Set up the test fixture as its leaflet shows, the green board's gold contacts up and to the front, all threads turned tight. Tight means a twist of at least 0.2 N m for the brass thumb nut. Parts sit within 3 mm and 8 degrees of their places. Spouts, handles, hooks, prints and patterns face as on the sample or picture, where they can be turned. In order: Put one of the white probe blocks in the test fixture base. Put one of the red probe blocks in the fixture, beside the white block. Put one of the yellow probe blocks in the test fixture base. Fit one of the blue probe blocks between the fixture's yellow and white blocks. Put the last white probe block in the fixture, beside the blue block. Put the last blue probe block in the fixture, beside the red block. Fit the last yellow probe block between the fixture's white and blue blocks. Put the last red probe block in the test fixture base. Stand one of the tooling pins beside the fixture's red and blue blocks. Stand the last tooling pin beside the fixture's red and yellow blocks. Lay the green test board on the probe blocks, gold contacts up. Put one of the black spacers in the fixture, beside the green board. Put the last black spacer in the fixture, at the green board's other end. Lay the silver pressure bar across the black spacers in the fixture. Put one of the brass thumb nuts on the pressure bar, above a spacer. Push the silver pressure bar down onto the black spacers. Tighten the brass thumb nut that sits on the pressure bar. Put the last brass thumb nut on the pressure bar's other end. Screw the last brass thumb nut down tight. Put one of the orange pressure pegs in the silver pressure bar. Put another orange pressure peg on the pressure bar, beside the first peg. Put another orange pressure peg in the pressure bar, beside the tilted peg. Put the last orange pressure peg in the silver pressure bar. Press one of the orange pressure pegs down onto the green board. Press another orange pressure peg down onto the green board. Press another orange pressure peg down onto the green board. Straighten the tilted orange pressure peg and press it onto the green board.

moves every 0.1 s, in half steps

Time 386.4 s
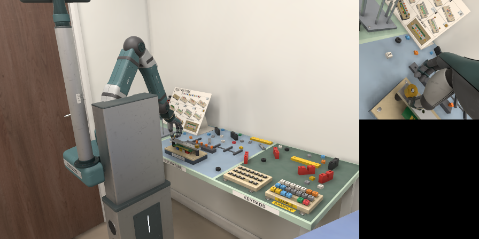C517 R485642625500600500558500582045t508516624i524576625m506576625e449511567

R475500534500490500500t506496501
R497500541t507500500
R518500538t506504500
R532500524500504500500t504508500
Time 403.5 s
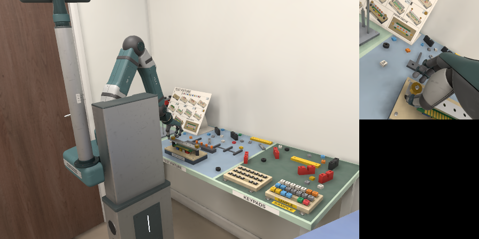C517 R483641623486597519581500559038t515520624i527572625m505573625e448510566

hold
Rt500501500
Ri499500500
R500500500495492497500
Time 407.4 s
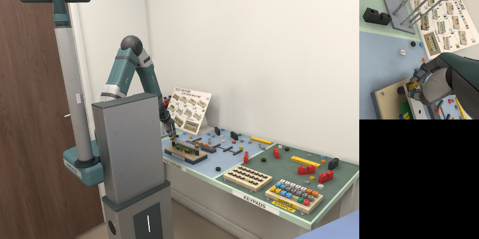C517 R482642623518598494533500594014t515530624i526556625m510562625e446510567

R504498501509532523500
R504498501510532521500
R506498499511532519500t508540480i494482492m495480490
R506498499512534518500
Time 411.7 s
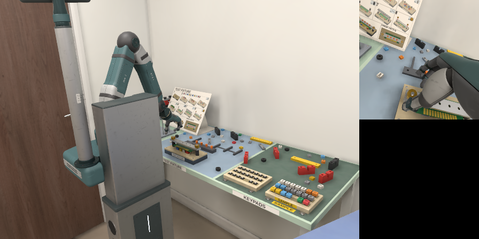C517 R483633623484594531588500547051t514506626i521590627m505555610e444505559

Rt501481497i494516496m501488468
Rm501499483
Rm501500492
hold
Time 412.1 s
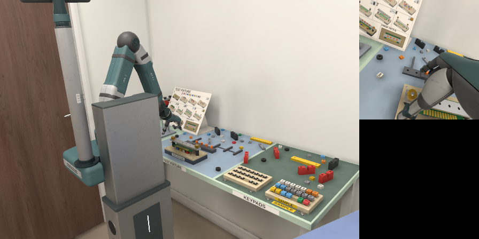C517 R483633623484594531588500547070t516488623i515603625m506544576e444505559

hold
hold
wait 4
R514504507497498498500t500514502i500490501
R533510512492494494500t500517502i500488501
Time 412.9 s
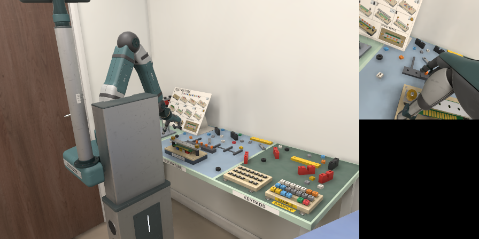C517 R484633623484594530588500547066t516491624i515601625m507544574e445506560

R556516520486488488500i500488500
R573520527483482486500t500510499i500491499
R587522531479478484500t500509499i500490499
R590524534478476483500t500511500i500488500
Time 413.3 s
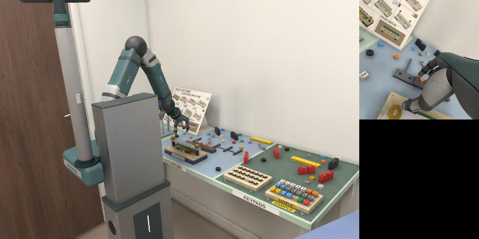C517 R498637628490598517581498558041t516508624i515585625m507544574e452511565

R588524530479476484500t500512500i500487500
R580522527481478485500t500510500i500488500
R562516519486482488500t500509500i500494500
R540510512490488493500t500508500i500496500
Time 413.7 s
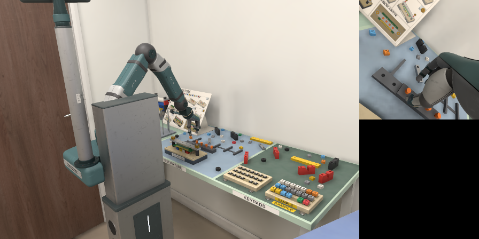C517 R514642634498600503572499570022t516520624i515571625m507544574e461520571

R520504506t500499500
Rt500503499i500492499m500500498
Rt500501500i500499500m499500500
Rt500507499i500496499m500500499
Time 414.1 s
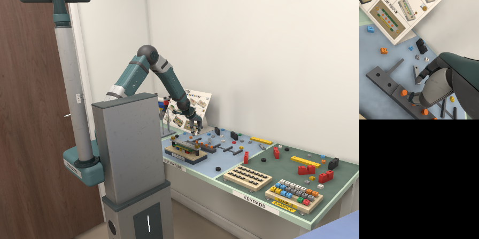C517 R517643635500600500569500572016t516524624i515566625m507544573e462521572

R500502500t500501500i500500501m500500501
R501514498t500505499i501494499m500500499
R501530498t499499501i499502501m500500501
R501544498501500498500i499503500
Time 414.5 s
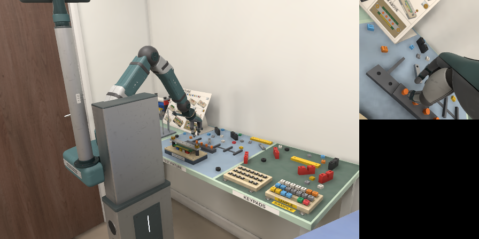C517 R518646634500600500569500572010t516528624i516563625m506544573e464523573

R501548498
R501540498t500499500
R500528500
R498516499
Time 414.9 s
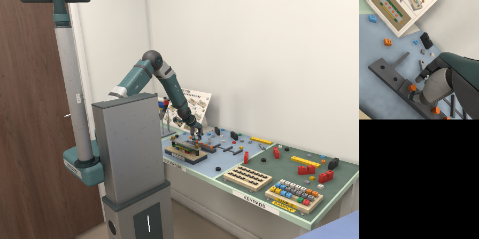C517 R518654634500600500569499572014t515526625i515567625m506544574e467528576

hold
R500500500
hold
Rt500506500i500496500
R500500500499500502500
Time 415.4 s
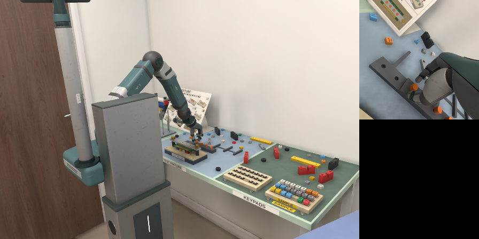C517 R518655634500600500569499572013t515527625i515566625m506544574e467528576

Rt500506500i500496500
Rt500505500i500495500
Rt500505500
Rt500505500i501495500
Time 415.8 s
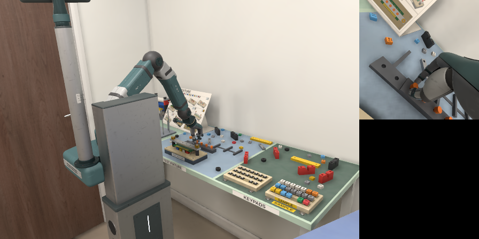C517 R518655634500600500569500572003t515534625i515561626m506544574e467528576

Rt500502499i500498499
Rt501506498i501493498m500500498
R499498502t501511496i502489496m500500497
R499486502t501513496i502488496m500500497
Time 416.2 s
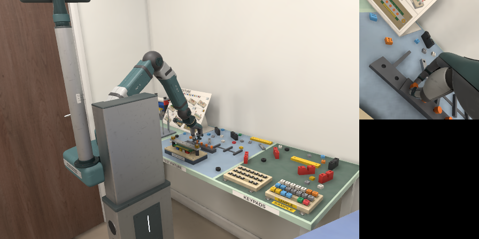C517 R518655634500600500569500572001t515535624i516560625m507544573e467528576

R498468499t501513496i502488496m500500497
R489448491m500500497
R477434480i502488496m500500497
R458436465500498500500m500500497
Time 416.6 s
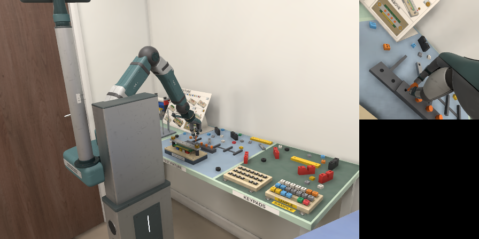C517 R516645633500600500569500572001t515536624i516559625m507544569e462521572

R439448450
R429458444499498502500m500500497
R426460441499496502500
R431464445m500500497
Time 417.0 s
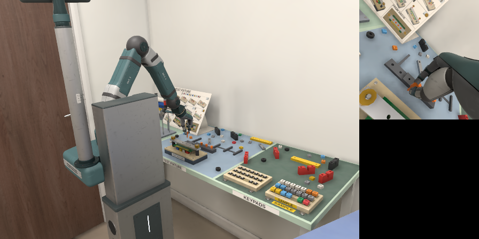C517 R502635621500600500568500573001t515536624i516559625m507544566e451509561

R438472449
R457490464499498502500
R476506482m500501498
R492510494
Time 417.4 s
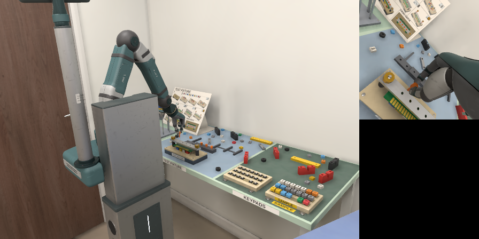C517 R493631613500600500567500574001t515536624i516559625m507544564e445504555

hold
hold
hold
R498506499504502498500
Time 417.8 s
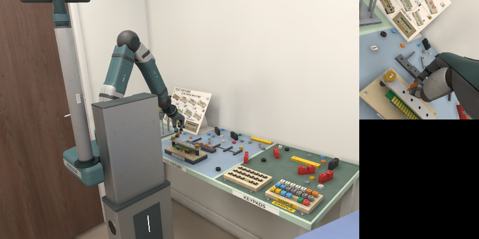C517 R492632613500600500567500574001t515536624i516559625m507545562e445504555

R498510496507504497500
R498518496507504497500
R499524497504502498500
R501526498
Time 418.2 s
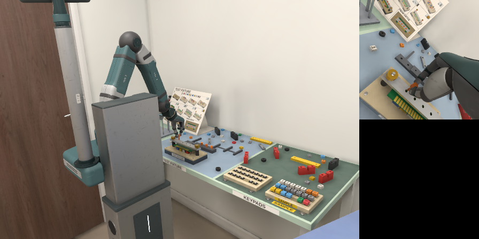C517 R492635612501600504569496573001t515536624i516559625m507545562e447506557

R500522500
R500518500
R498520499
hold
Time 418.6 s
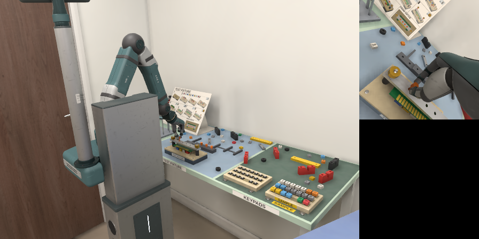C517 R492639612502600504569496573001t515536624i516559625m507545562e450508560

R500510500
hold
hold
R500504500t501506498i501494498
R500502500t500501500i500499500
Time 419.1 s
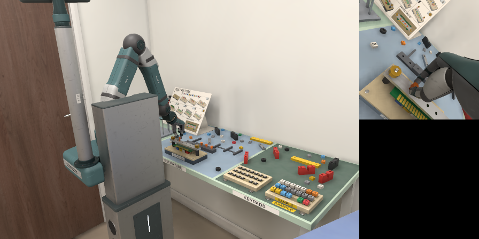C517 R492640612502600504569496573001t515536624i516559625m507545562e450508560

Rt500498500i500502500
R500500500t500496500i500504500
R500484500t500491500i500507500m500500502
R505470503i499507500m500497504
